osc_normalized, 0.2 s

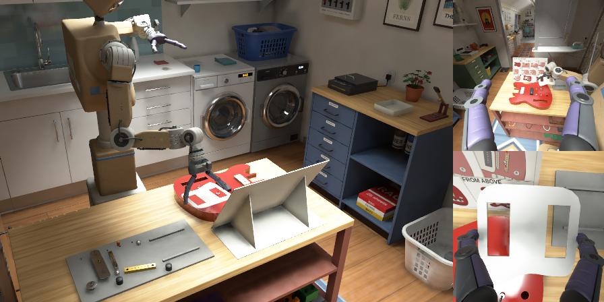R 229 -613 111, 5 -43 -90, -99 -12 0, 126, tips 0 -88 137, 0 88 138. L 292 -60 546, 21 -95 -21, -98 -21 0, 126, tips 0 75 146, 0 -74 147. Base. Camera -300 -1811 979, 40 79 -46, 90 -44 3

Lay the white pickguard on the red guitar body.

[0.294, 0.209, -0.001, 0.006, 0.003, -0.009, -1.00, 0.000, 0.000, 0.000, 0.000, 0.000, 0.000, 0.001, -0.002, 0.000, 0.000, 0.000, 0.000, -1.00, 0.000, 0.000, 0.000, 0.000, 0.000, 0.000, 0.000, 0.000, 0.000]
